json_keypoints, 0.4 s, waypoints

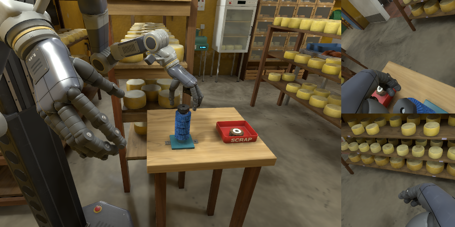R 408 -174 333, 50 47 -73, 46 -85 -23, 96, tips 15 -12 123, 21 106 124, 4 106 125, -13 107 122, -28 104 102. L 414 219 174, 0 0 -100, -100 7 0, 70, tips 18 -5 125, 23 -91 126, 6 -89 125, -10 -41 60, -22 -40 53. Base. Camera 573 -403 485, -28 83 -48, 95 33 2
{"right": {"points": [347.8, -230.3, 420.0, 381.1, -124.2, 346.5, 434.8, -223.4, 319.2], "thumb": [14.9, -12.0, 123.1], "index": [21.1, 105.6, 124.2], "middle": [3.9, 106.3, 125.3], "ring": [-12.5, 106.7, 121.6], "little": [-28.2, 104.3, 102.2]}, "left": {"points": [414.5, 218.5, 294.2, 369.2, 221.8, 174.3, 459.3, 215.4, 174.1], "thumb": [18.1, -4.6, 124.5], "index": [22.6, -91.0, 126.0], "middle": [5.5, -89.0, 125.1], "ring": [-10.2, -41.0, 59.6], "little": [-21.7, -39.8, 53.1]}, "base": [0.0, 0.0, 0.000]}

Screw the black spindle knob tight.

{"right": {"points": [348.1, -230.5, 419.8, 381.5, -124.5, 346.2, 435.2, -223.7, 319.1]}, "left": {"points": [387.7, 232.2, 336.7, 336.4, 214.9, 214.9, 452.0, 221.7, 220.5], "thumb": [16.0, 12.9, 123.3], "index": [23.4, -105.6, 124.9], "middle": [6.4, -107.0, 125.1], "ring": [-10.2, -40.2, 64.7], "little": [-21.3, -39.1, 58.4]}, "base": [0.1, 0.1, 0.000]}
